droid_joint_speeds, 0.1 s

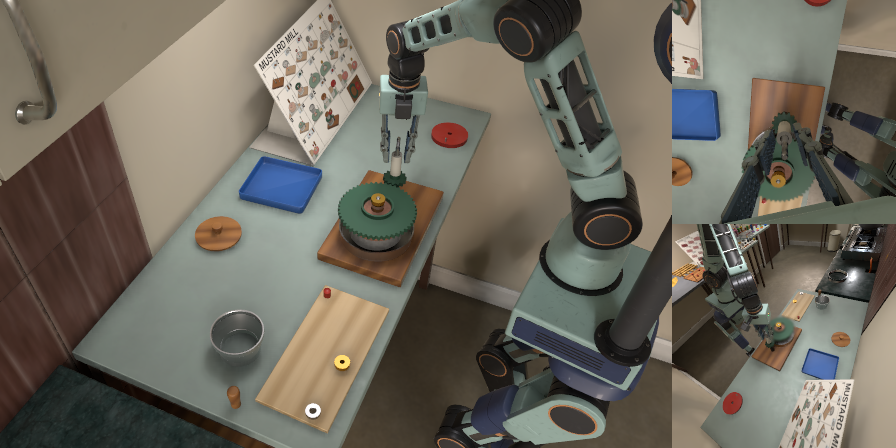R joints -20 26 -42 108 22 53 28, 476 -109 181, 1 -1 -100, -86 -50 -1, 33. Torso joints 374. Base. Camera 12 888 1070, 37 -59 -72, -85 -53 0

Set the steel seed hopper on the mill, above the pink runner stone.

[-0.36, -0.21, -0.44, -0.25, -0.12, 0.50, 0.09, 0.76, -0.007, 0.000, 0.000, 0.00]
